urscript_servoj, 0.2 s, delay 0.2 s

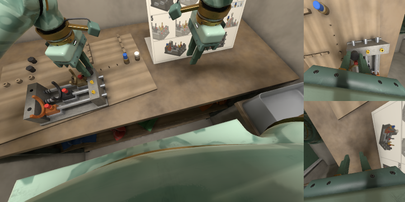R joints 119 56 -99 126 135 -107 20, 415 -223 967, 0 1 -100, 99 -11 0, 30. L joints 85 32 -63 110 140 -145 -156, 472 138 944, 0 0 -100, -96 29 0, 23. Torso joints 243. Base. Camera 165 -15 1253, 39 -10 -91, -25 -97 0
servoj([2.0855, 0.9763, -1.7261, 2.2021, 2.3606, -1.8720, 0.3456]) # right
rq_move(185) # right
servoj([1.4806, 0.5644, -1.0945, 1.9241, 2.4402, -2.5363, -2.7221]) # left
rq_move(202) # left
set_torso([0.243])
set_base([0.000, 0.000, 0.0000])

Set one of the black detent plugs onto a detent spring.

servoj([1.4734, 0.5594, -1.0872, 1.9191, 2.4435, -2.5493, -2.7604]) # left
rq_move(172) # left
set_base([0.000, 0.000, 0.0001])
